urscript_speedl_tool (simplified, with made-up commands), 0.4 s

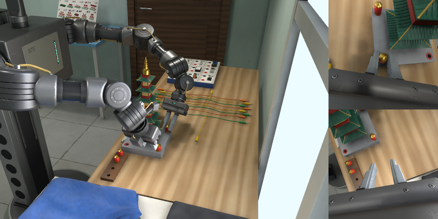R -46 608 795, 23 87 45, 90 -1 -44, 33. L 21 710 1050, -35 74 -57, -86 0 51, 20. Base. Camera 762, 0 51 86, 100 -1 0

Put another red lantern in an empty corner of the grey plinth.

right: speedl(in_tool([0.000, 0.000, 0.000, 0.00, 0.00, 0.00]), a=5)
right: rq_move(179)
left: speedl(in_tool([-0.003, 0.000, 0.004, 0.00, 0.00, 0.00]), a=5)
left: rq_move(179)
set_base([0.000, 0.000, 0.000])
